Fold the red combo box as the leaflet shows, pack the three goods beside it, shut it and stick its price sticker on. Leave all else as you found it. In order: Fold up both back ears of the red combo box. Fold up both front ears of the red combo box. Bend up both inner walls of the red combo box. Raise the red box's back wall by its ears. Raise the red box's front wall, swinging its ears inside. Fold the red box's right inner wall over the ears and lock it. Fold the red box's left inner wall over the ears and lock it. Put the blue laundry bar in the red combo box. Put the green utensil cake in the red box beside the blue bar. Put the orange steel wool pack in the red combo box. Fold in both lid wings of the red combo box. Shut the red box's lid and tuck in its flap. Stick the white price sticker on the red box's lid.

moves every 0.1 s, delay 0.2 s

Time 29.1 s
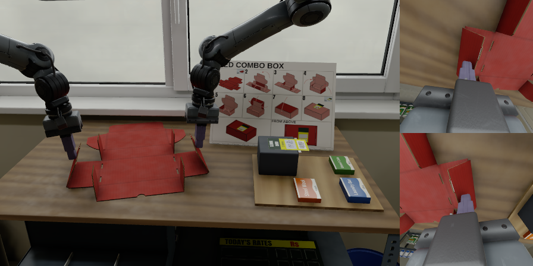C524 R498624507492600498598509518000e565517486 L407624489508600502598492518000e351517448

R530497505500500496500 L469497496499500504500
R534503506 L467502495500500502500
R531507505e516492494 L469507495500500501500e487492490
R519506502 L481506496
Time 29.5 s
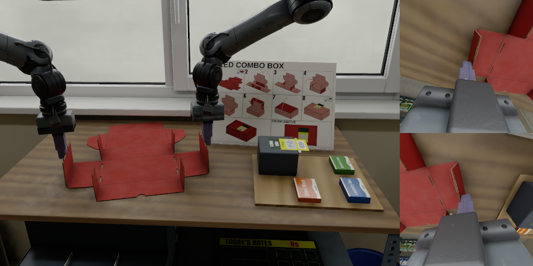C524 R509623509500600500598500518000e570515485 L396622488501600500598499518000e347514445

R507502502 L494502500
hold
L500500500
R501498501500500500528 L499498499501500500528
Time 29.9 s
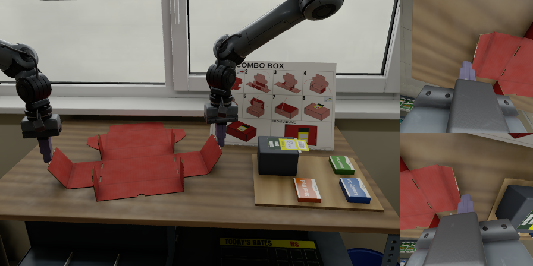C524 R516625510500600500598500518000e572513484 L390624486500600500598500518000e345513443

R505490507 L493490493503500500500
R507482514 L490482487506500501500
R495483519499500500500 L504483481509500501500
R479487522497500500500 L523488476510500501500
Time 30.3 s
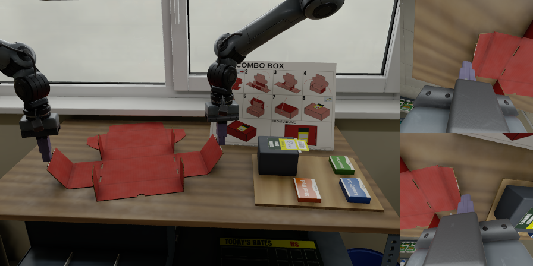C524 R517623511500600500598500518000e573512484 L389622485500600502598500518000e342512441

R466492522496499500500 L535493475510500501500
R460496522496499500500 L540496477510499501500e503511494
R458497520496500500500 L542497476510500500500e507514496
R458496520496500500500 L543498476511500500500e509516497
